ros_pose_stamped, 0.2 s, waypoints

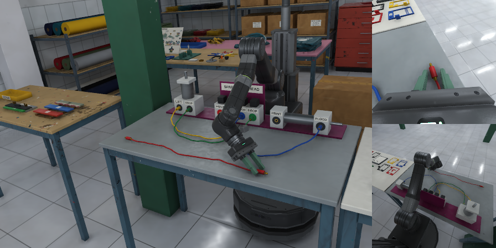R 755 186 18, 22 73 -65, 96 -28 0, 32. Base. Camera 1736 579 684, -75 -53 -40, -54 83 -11
pose: {position: {x: 0.7554, y: 0.1864, z: 0.0177}, orientation: {x: -0.726, y: -0.544, z: -0.337, w: 0.252}}
gripper: {position: 0.0317}
base: {forward: 0.0000, left: 0.0000, turn_left: 0.000}

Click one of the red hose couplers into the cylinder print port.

pose: {position: {x: 0.7557, y: 0.1879, z: 0.0168}, orientation: {x: -0.726, y: -0.544, z: -0.337, w: 0.252}}
base: {forward: -0.0001, left: 0.0000, turn_left: 0.000}
